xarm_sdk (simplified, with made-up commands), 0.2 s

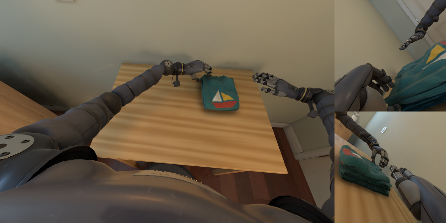R 604 -363 824, 21 55 -81, 28 76 59, 28, tips 55 104 74, 27 143 97, 4 150 106, -18 145 98, -40 123 85. L 640 -73 838, 23 -60 -77, -29 71 -64, 35, tips 15 -21 124, 21 -72 125, 4 -72 125, -12 -70 122, -28 -73 109. Camera 115 14 1341, 48 11 -87, 22 -98 0
right.set_servo_cartesian([603.6, -363.3, 824.5, 143.9, 0.0, 159.6])
right.set_gripper_position(247)
right.move_thumb(55.4, 103.7, 74.2)
right.move_index(26.6, 143.2, 97.0)
right.move_middle(4.5, 150.1, 106.2)
right.move_ring(-17.6, 145.0, 97.8)
right.move_little(-40.2, 122.6, 85.3)
left.set_servo_cartesian([639.6, -73.4, 838.3, -140.3, -0.6, -158.5])
left.set_gripper_position(314)
left.move_thumb(14.9, -21.4, 124.3)
left.move_index(20.9, -72.0, 125.3)
left.move_middle(4.1, -71.8, 125.2)
left.move_ring(-12.4, -69.7, 122.1)
left.move_little(-28.1, -73.3, 109.4)

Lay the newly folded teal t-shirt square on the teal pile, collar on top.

right.set_servo_cartesian([603.6, -363.3, 824.6, 143.9, 0.0, 159.6])
right.set_gripper_position(249)
right.move_thumb(55.6, 103.9, 74.4)
right.move_index(26.7, 142.6, 97.6)
right.move_middle(4.5, 153.1, 102.2)
right.move_ring(-18.0, 144.9, 97.4)
right.move_little(-40.2, 122.5, 85.4)
left.set_servo_cartesian([640.3, -75.7, 840.5, -138.3, -0.7, -158.5])
left.set_gripper_position(306)
left.move_thumb(15.2, -21.7, 124.3)
left.move_index(20.9, -71.4, 125.3)
left.move_middle(4.2, -72.1, 124.9)
left.move_ring(-12.4, -71.5, 122.1)
left.move_little(-28.1, -74.2, 109.5)
